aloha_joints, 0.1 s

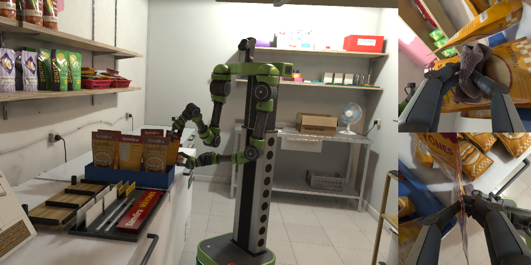R joints -23 5 133 -28 -98 170, 470 -177 1077, 7 -41 -91, -99 -17 0, 0, tips 0 -9 147, 12 2 145, -12 4 148. L joints -66 -1 79 -79 -55 62, 446 -194 956, 82 -48 32, 50 32 -80, 0, tips 0 11 145, 12 -7 147, -12 -6 147. Torso joints 680. Base. Camera 1457 1576 1477, -55 -82 -17, -83 55 6
[-1.155, -0.011, 1.378, -1.383, -0.963, 1.088, 0.00, 0.000, 0.011, 0.145, 0.012, -0.007, 0.147, -0.012, -0.006, 0.147, -0.395, 0.084, 2.322, -0.481, -1.711, 2.965, 0.00, 0.000, -0.009, 0.147, 0.012, 0.002, 0.145, -0.012, 0.004, 0.148, 0.680, 0.000, 0.000, 0.000]

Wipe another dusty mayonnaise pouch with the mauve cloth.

[-1.144, -0.009, 1.244, -1.483, -0.913, 1.244, 0.00, 0.000, -0.010, 0.134, 0.012, 0.013, 0.137, -0.012, 0.013, 0.138, -0.399, 0.087, 2.327, -0.485, -1.718, 2.963, 0.00, 0.000, 0.012, 0.136, 0.012, -0.008, 0.140, -0.012, -0.011, 0.140, 0.681, 0.000, 0.000, 0.000]
